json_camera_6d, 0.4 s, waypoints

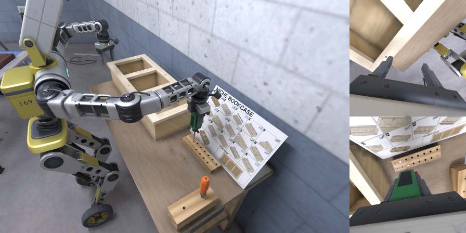R 100 22 893, -1 75 66, 46 59 -66, 42. L -428 -356 1237, -5 77 64, -47 55 -69, 78. Base. Camera 810, 1 -75 -66
{"right": {"position": [0.100, 0.022, 0.893], "rotation": [0.890, -0.297, 0.347, 0.456, 0.593, -0.663], "gripper": 0.042}, "left": {"position": [-0.428, -0.356, 1.237], "rotation": [0.881, 0.335, -0.335, -0.471, 0.545, -0.693], "gripper": 0.078}, "base": [0.000, 0.000, 0.000]}

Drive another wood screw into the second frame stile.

{"right": {"position": [0.098, 0.035, 0.902], "rotation": [0.886, -0.303, 0.350, 0.463, 0.592, -0.660], "gripper": 0.032}, "left": {"position": [-0.428, -0.356, 1.237], "rotation": [0.881, 0.335, -0.335, -0.471, 0.546, -0.693], "gripper": 0.078}, "base": [0.000, 0.000, 0.000]}
